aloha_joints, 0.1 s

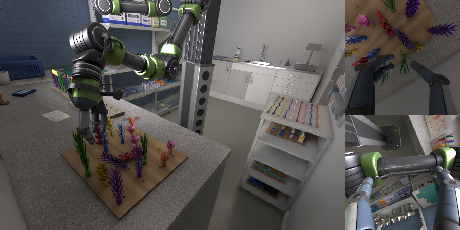R joints 0 79 129 0 111 0, 258 -221 1550, 0 0 -100, 100 0 0, 126, tips 0 -75 146, 12 74 147, -12 74 147. L joints 34 34 80 -21 -80 -148, 582 602 1070, 0 -1 -100, 38 93 -1, 33, tips 0 26 146, 12 -25 146, -12 -24 146. Torso joints 745. Base. Camera 558 1020 1324, -40 -80 -45, -91 41 6
[0.589, 0.587, 1.390, -0.372, -1.389, -2.589, 0.26, 0.000, 0.026, 0.146, 0.012, -0.025, 0.146, -0.012, -0.024, 0.146, 0.007, 1.387, 2.259, 0.005, 1.941, -0.004, 1.00, 0.000, -0.075, 0.146, 0.012, 0.074, 0.147, -0.012, 0.074, 0.147, 0.745, 0.000, 0.000, 0.000]

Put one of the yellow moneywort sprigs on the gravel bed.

[0.656, 0.645, 1.236, -0.349, -1.273, -2.603, 0.26, 0.000, 0.026, 0.146, 0.012, -0.025, 0.146, -0.012, -0.025, 0.146, 0.007, 1.387, 2.259, 0.005, 1.940, -0.004, 1.00, 0.000, -0.075, 0.146, 0.012, 0.074, 0.147, -0.012, 0.074, 0.147, 0.745, 0.000, 0.000, 0.000]
